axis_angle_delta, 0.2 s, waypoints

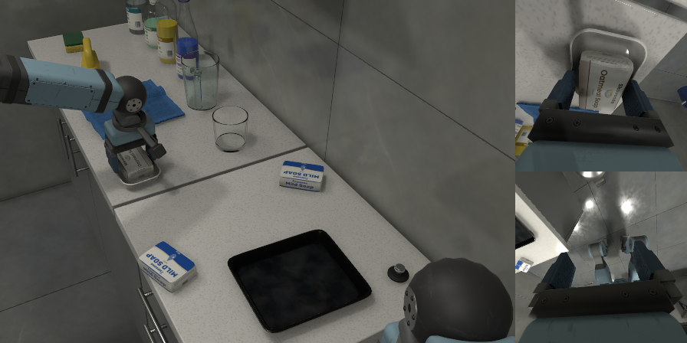R 581 67 260, 0 0 -100, 0 -100 0, 94. L 354 867 39, -5 14 -99, -95 -31 0, 77. Camera 360 -151 770, 21 76 -61, 97 -25 2

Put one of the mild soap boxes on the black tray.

right position: 0.0 0.0 0.0
left position: 0.3 -3.2 5.2; rotation: -0.06 0.01 1.00 0.9
